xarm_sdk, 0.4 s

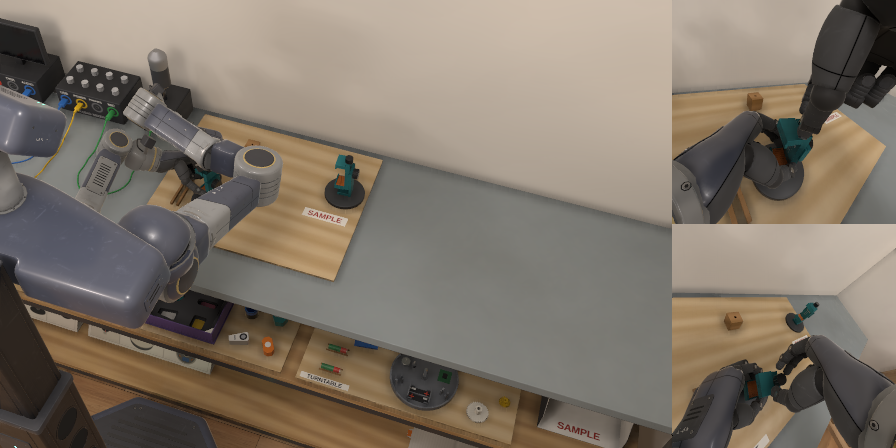R 539 -65 963, -1 -1 -100, 53 -85 0, 25, tips 15 26 124, 24 66 125, 7 66 125, -10 42 60, -22 40 55. L 539 -57 882, -25 -75 -61, -95 32 0, 28, tips 16 -26 124, 24 -68 125, 7 -70 125, -10 -43 56, -22 -42 50. Base. Camera -529 -680 2255, 60 17 -78, 31 -95 3
right.set_servo_cartesian([538.7, -65.0, 962.6, 179.9, 0.5, 32.1])
right.set_gripper_position(221)
right.move_thumb(15.1, 26.0, 124.3)
right.move_index(24.3, 66.2, 125.4)
right.move_middle(6.8, 65.7, 125.2)
right.move_ring(-10.0, 42.4, 59.6)
right.move_little(-21.7, 40.2, 54.7)
left.set_servo_cartesian([539.3, -57.1, 881.6, 179.8, -52.2, -108.5])
left.set_gripper_position(244)
left.move_thumb(15.5, -26.3, 124.1)
left.move_index(24.2, -67.9, 125.2)
left.move_middle(6.6, -70.0, 124.7)
left.move_ring(-10.2, -43.4, 55.5)
left.move_little(-22.2, -41.8, 50.5)
base.move(0.0, 0.0, 0.0)

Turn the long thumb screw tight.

right.set_servo_cartesian([537.6, -64.3, 965.1, 180.4, 0.4, 43.1])
right.set_gripper_position(211)
right.move_thumb(15.1, 27.7, 124.5)
right.move_index(23.3, 66.5, 125.4)
right.move_middle(6.8, 65.9, 125.2)
right.move_ring(-9.9, 40.2, 65.6)
right.move_little(-20.7, 38.2, 57.7)
left.set_servo_cartesian([539.0, -56.6, 879.7, 179.6, -52.1, -108.4])
left.set_gripper_position(112)
left.move_thumb(15.6, -46.3, 118.1)
left.move_index(22.7, -57.1, 122.3)
left.move_middle(6.0, -60.0, 121.1)
left.move_ring(-10.3, -43.7, 55.4)
left.move_little(-21.4, -40.9, 51.2)
base.move(0.0, -0.1, 0.0)
